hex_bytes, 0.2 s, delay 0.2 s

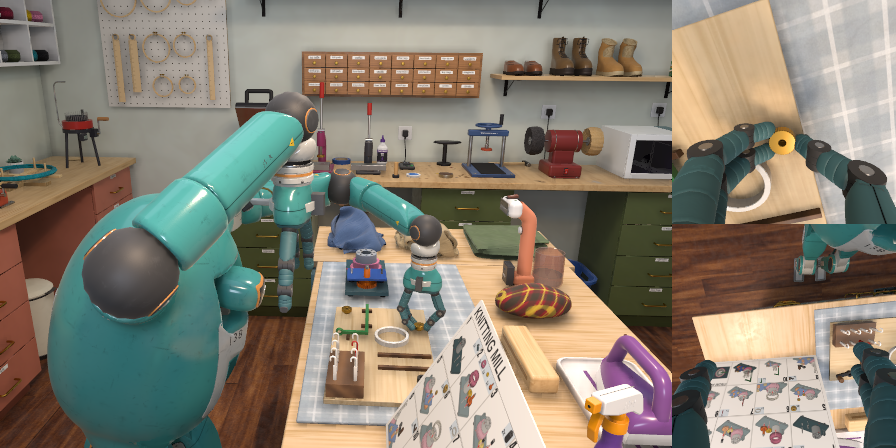R -59 322 741, 0 100 0, 9 0 100, 126, tips 0 -75 146, 12 74 147, -12 74 147. L 206 619 1161, 0 100 -1, 92 0 -38, 16, tips 0 17 144, 12 -16 146, -12 -16 146. Base. Camera 1540, 0 30 95, 100 -1 0

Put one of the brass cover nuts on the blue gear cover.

8008008008008008000008008008008008008008008008009BC6CC7748148047A2FCD800800800800800800800800800800800800
